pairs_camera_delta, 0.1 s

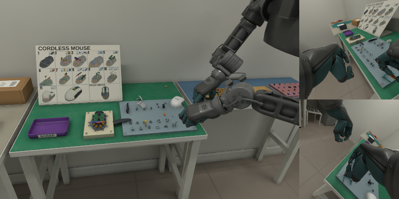R 217 37 903, -13 88 46, -89 10 -45, 2, tips 18 34 106, 19 57 109, 6 44 66, -10 42 59. L 155 87 812, -12 60 79, 99 4 12, 5, tips 18 -32 106, 18 -61 108, 6 -44 74, -10 -40 66. Base. Camera 587, 5 -86 -50

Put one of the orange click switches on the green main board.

R: position x=+0 y=+0 z=+0 rotation rx=+0.0 ry=+0.0 rz=+0.0 grip=-2 thumb thumb_x=+0 thumb_y=+2 thumb_z=-1 index index_x=+1 index_y=-4 index_z=-2 middle middle_x=+0 middle_y=+0 middle_z=+0 ring ring_x=+0 ring_y=-1 ring_z=+1 | L: position x=+0 y=+0 z=+0 grip=+1 thumb thumb_x=+0 thumb_y=+0 thumb_z=+0 index index_x=+0 index_y=+0 index_z=+0 middle middle_x=+0 middle_y=+0 middle_z=+0 ring ring_x=+0 ring_y=+0 ring_z=+0 | base forward=+9 left=+0 turn_left=-0.4
